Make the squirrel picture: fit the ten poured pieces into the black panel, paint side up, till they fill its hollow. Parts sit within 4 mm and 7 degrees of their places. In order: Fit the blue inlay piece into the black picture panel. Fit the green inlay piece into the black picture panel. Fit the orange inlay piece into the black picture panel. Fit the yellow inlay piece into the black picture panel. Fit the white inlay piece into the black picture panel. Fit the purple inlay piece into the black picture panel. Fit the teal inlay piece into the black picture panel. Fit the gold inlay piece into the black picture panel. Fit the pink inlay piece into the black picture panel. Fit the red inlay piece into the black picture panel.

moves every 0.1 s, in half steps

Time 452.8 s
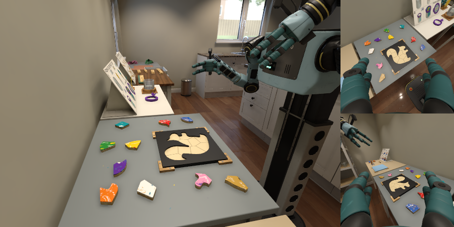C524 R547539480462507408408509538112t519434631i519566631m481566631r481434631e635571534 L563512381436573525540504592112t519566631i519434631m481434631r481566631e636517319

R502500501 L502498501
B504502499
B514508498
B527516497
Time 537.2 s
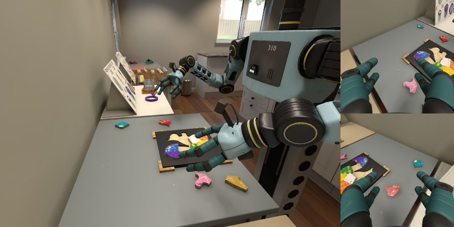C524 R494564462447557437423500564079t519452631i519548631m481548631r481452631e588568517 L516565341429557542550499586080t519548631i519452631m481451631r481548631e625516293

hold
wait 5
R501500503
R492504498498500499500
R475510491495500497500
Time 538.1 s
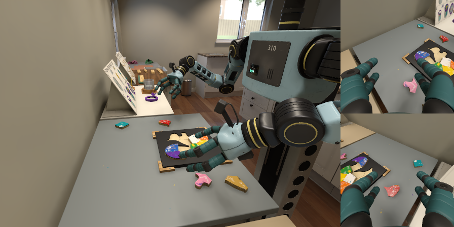C524 R494564462447557437423500564079t519452631i519548631m481548631r481452631e587568517 L516565341429557542550499586080t519548631i519452631m481451631r481548631e625516293

R454520480491500492500e451510481
R431530467488498489500e428512473
R414538453489496487500e408508463
R401542436493494484500e391498461
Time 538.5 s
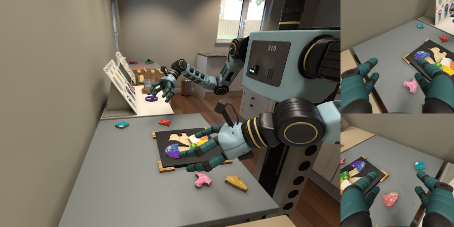C524 R483569457452556433423509563079t519452631i519548631m481548631r481452631e576569513 L516565341429557541550499586080t519548631i519452631m481451631r481548631e625516293

R393544425497492485500e378486455
R390544418505492484500e371472451
R391542421513492485500e369456450
R394536432521494487500e374440451
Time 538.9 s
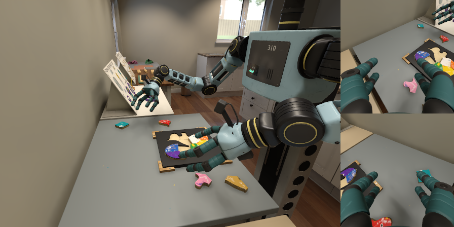C524 R464577443462562431421516558079t519452631i519548631m481548631r481452631e555565505 L515565341429557541550499586080t519548631i519452631m481451631r481548631e625516294

R398526453528498491500e384428454
R402516478533502496500e397420459
R408504503533506498500e413418466
R419494520531508502500e431424472
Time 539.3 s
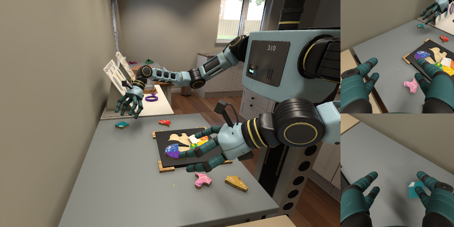C524 R447582437466574442421510560079t519452631i519548631m481548631r481452631e536553498 L515565341429557541550499586080t519548631i519452631m481451631r481548631e625516294

R435486529528508504500e448434477
R452486528521508503500e466450483
R472488521514506504500e478468490
hold
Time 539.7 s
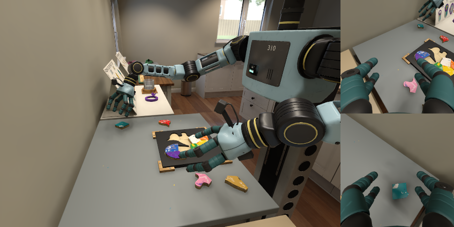C524 R437580442463581454423501564079t519452631i519548631m481548631r481452631e529543495 L515565341429557542550499586080t519548631i519452631m481451631r481548631e625516294

hold
R501498503
hold
hold
R502522501
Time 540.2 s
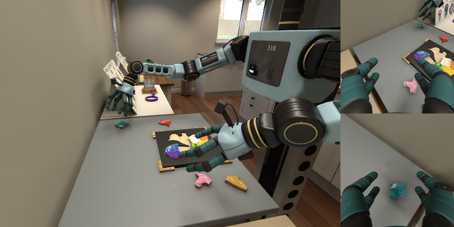C524 R436580442462581455424500564079t519452631i519548631m481548631r481452631e528543495 L515565341429557542550499586080t519548631i519452631m481451631r481548631e625516294

R502544501
R502558501
R502550501
R502532501
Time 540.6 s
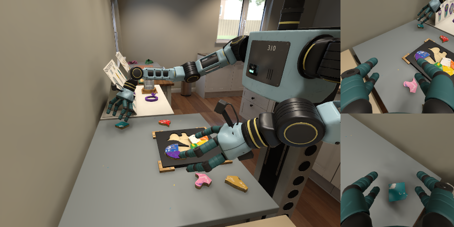C524 R436588442462581455423500564079t519452631i519548631m481548631r481452631e529545493 L515565341429557542550499586080t519548631i519452631m481451631r481548631e625516294

hold
hold
hold
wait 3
R503510502t500511500i500488500m500487500r500512500
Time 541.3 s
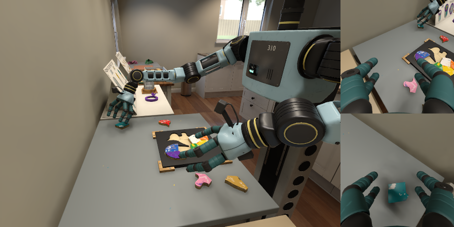C524 R436590442462581455424500564079t519452631i519548631m481548631r481452631e529546493 L515565341429557542550499586080t519548631i519452631m481451631r481548631e625516294

R503522502
R504532500t500511500i500489500m500487500r500511500
R503534499500502500500t500512500i500488500m500489500r500512500
R502528501t500504500i500494500m500494500r500505500
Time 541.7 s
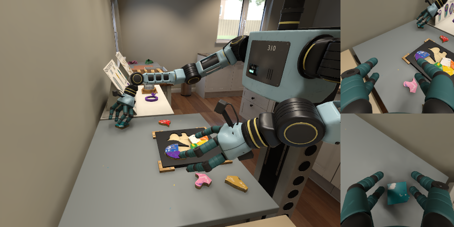C524 R436594442462581455424500565052t519466631i519535631m481533631r481465631e530547492 L515565341429557542550499586080t519548631i519452631m481451631r481548631e625516294

R502522501t500512497i500481496m500481496r500519496
Rt500504499i500495499m500496499r500505499
Rt500512498i500484496m500483496r500518496
Rt500497501i500505501m500499500r500502500
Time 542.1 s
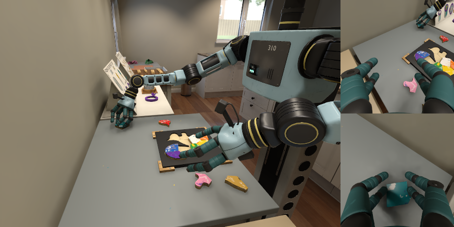C524 R436597442462581456424500565030t519476630i519522629m481529630r481470631e530547491 L516564341429557542550499586080t519548631i519452631m481451631r481548631e625516294

Rt500496501m500499501
Ri500508502r500502500
Rm500497501
Rr500504500
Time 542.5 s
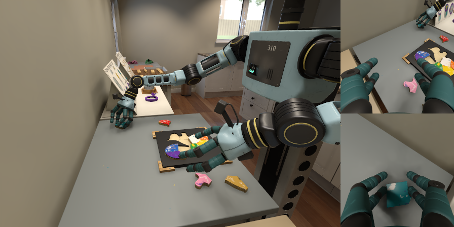C524 R436597442462581456424500565039t519472631i519527631m481531632r481469631e530547491 L515565341430557542550499586080t519548631i519452631m481451631r481548631e625516294

Rm500495500r500505500
Rr500506500
R502498501t500498500i500502500m500496499r500504500
R502484501r500504500
R504466500500498500500
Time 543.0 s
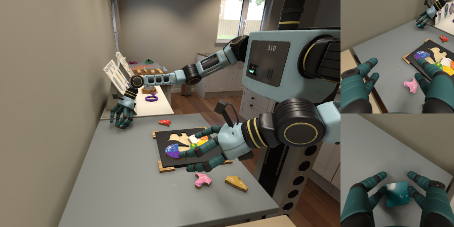C524 R436596442462581456424500565042t519471631i519529631m481531632r481469632e530547491 L515565341429557542550499586080t519548631i519452631m481451631r481548631e625516294

R513442494500490500500m500495499r500505499
R527430485498482499500
R549440471499464497500m500495499
R571460458499446497500
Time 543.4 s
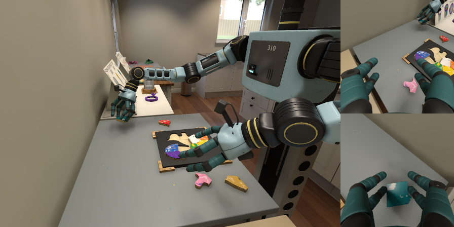C524 R442586439469582451416500554043t519470631i519529631m481531632r481469632e530546494 L516565341429557542550499586080t519548631i519452631m481451631r481548631e625516294

R585480445498434496500r500506498
R591492442498430496500m500495498
R592496440497430494500m500494498r500506499
R593498443497428494500e493496480
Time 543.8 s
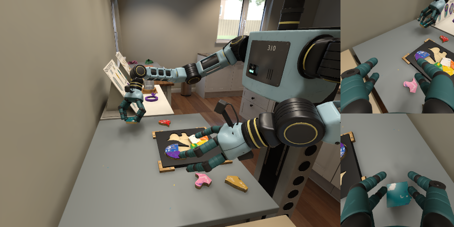C524 R457585428492582443402502517043t519470631i519529631m481531631r481470631e531547494 L515565341429557542550499586080t519548631i519452631m481451631r481548631e625516294

R591498442496428495500
R593498443496428495500
R593498443496430495500m500494499
R593498443496430495500r500507499
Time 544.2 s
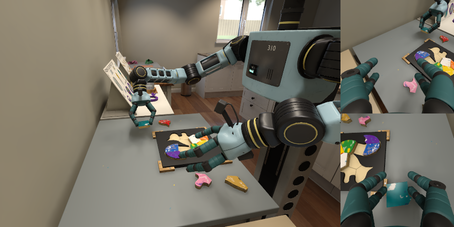C524 R473585418518580443403504476043t519470631i519529631m481530631r481469631e529547489 L515565341429557542550499586080t519548631i519452631m481451631r481548631e625516294

R592498444496430495500
R592498444496428495500m500493499
R592496444494428494500m500493500
R594498445494428494500
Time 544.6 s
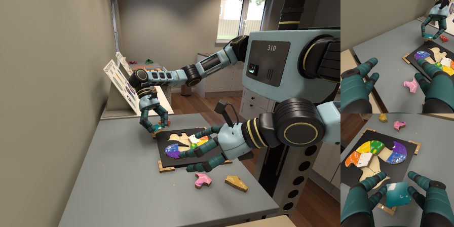C524 R489584409541578454421505439043t519470631i519529631m481530631r481470631e528547481 L515565341429557542550499586080t519548631i519452631m481451631r481548631e625516294

R591496446493430496500
R591498446493430496500r500508499
R590500448493430496500m500492499
R590502448493432496500
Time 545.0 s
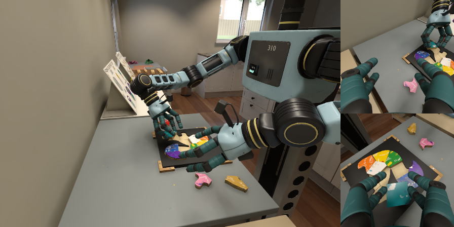C524 R505585400559576472453504412043t519470631i519529631m481530632r481470631e528546470 L516565341429557542550499586080t519548631i519452631m481451631r481548631e625516294

R582506453493436496500e504482429
R572510459495444497500e503478435
R554522471495458497500e505482447
R536528481497472498500m500492498
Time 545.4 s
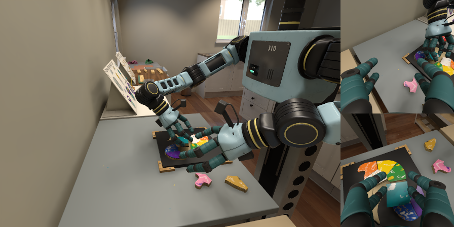C524 R516587393567574489483501401043t519470631i519529631m481530632r481470631e528543459 L516565341429557542550499586080t519548631i519452631m481451631r481548631e625516294

R521524491
hold
Rm500492498r500509498
hold
hold
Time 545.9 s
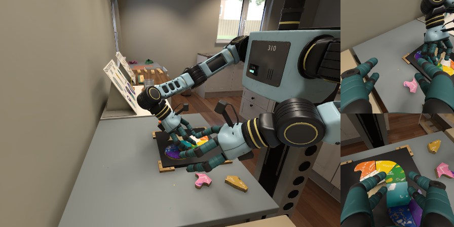C524 R518590392567574492487501401043t519470631i519529631m481530631r481470631e529543456 L516565341429557542550499586080t519548631i519452631m481451631r481548631e625516294

hold
Rm500491498
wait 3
Rm500490499
R500500504
hold
hold
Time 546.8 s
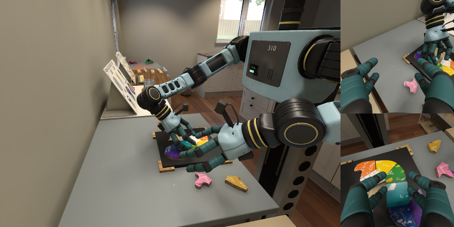C524 R518590392567574492487501401043t519470631i519529631m481530631r481470631e529543456 L516565341429557542550499586080t519548631i519452631m481451631r481548631e625516294

Rr500510498
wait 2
R503500502
R507504504
R509506505m500489498
R507508504r500510499
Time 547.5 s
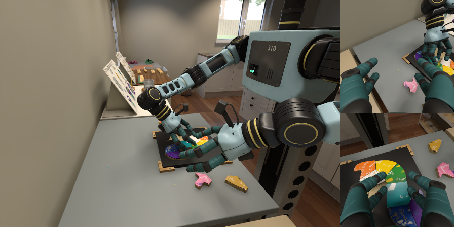C524 R518590392567574492487501401043t519470631i519529631m481530631r481470631e529544456 L516565341429557542550499586080t519548631i519452631m481451631r481548631e625516294

R502506504
R499502502
R497500501501500503500
R500500500499500509500r500511498
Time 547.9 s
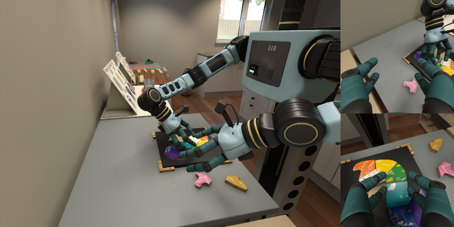C524 R518591392567574492487501401043t519470631i519529631m481530631r481470632e530544456 L516565341429557542550499586080t519548631i519452631m481451631r481548631e625516294

R503502502499500513500
R506504501500500516500
R508504502501500514500
R505504503500500512500
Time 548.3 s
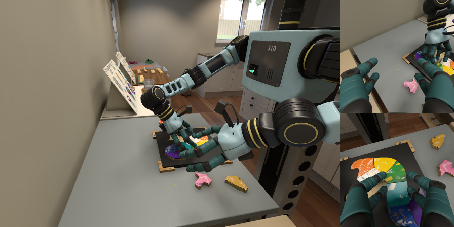C524 R518592392561579492487500401043t519470631i519529631m481530631r481470632e529545459 L516565341429557542550499586080t519548631i519452631m481451631r481548631e625516294

R503504502499500509500r500511497
R503504502m500489497
hold
hold
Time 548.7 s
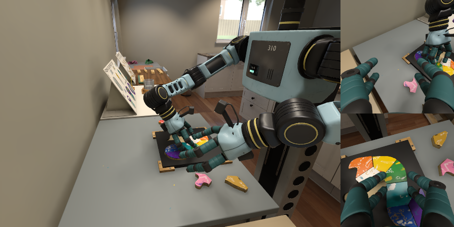C524 R519593392557581492487500401043t519470631i519529631m481530631r481470631e529546460 L516565341429557542550499586080t519548631i519452631m481451631r481548631e625516294

hold
hold
Rr500512498
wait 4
R501502503m500488498
R501504503
R501508503
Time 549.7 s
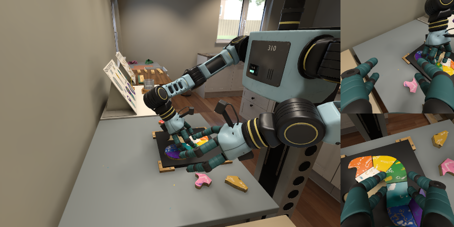C524 R518594392558581492487500401043t519470631i519529631m481530631r481470631e529546460 L516565341429557542550499586080t519548631i519452631m481451631r481548631e625516294

R502508501
hold
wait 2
R503500502
R505502503r500513497
